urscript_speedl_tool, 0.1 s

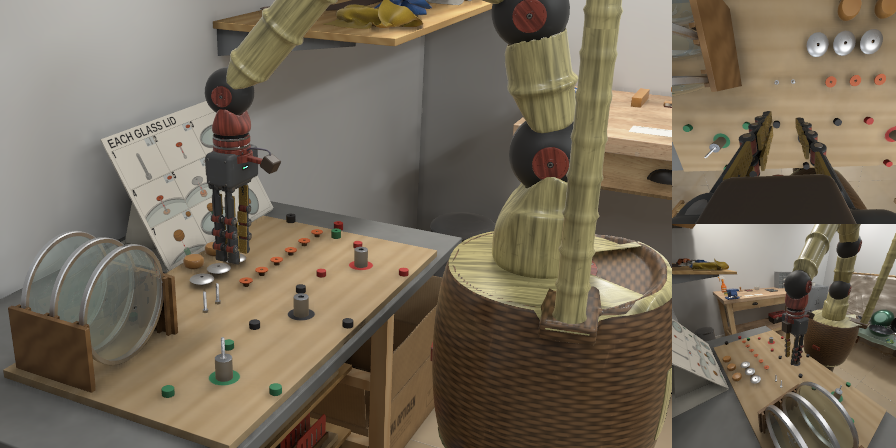R -173 619 1464, 0 100 -1, 47 1 88, 38. Base. Camera 772, 0 37 93, 100 -1 0

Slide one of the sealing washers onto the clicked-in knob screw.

speedl(in_tool([0.087, 0.183, 0.109, 0.00, 0.00, 0.00]), a=5)
rq_move(182)
set_base([0.000, 0.000, 0.00])
